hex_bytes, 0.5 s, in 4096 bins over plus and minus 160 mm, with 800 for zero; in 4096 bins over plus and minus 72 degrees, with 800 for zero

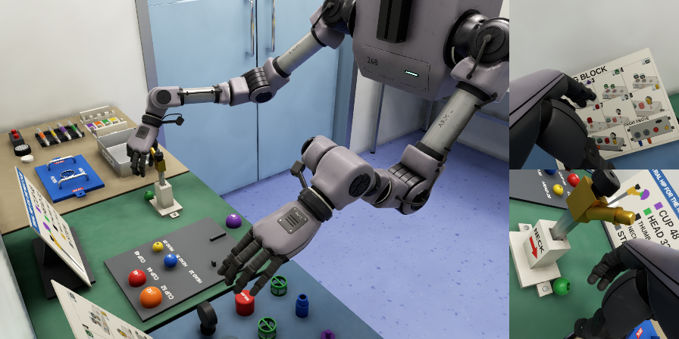R -357 721 1233, -16 99 6, -32 1 -95, 48, tips 15 15 125, 23 78 125, 5 79 125, -11 40 66, -27 38 59. L -11 533 578, -40 92 2, 68 28 67, 96, tips 15 12 123, 26 -105 124, 5 -106 125, -16 -106 122, -40 -102 103. Base. Camera 819, -1 51 86, 100 1 0

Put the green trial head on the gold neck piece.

9079559E37E38757D9801800800800800800800800800800800800800800800800800800800800800800000800800800800800800800800800800800800800800800800800800
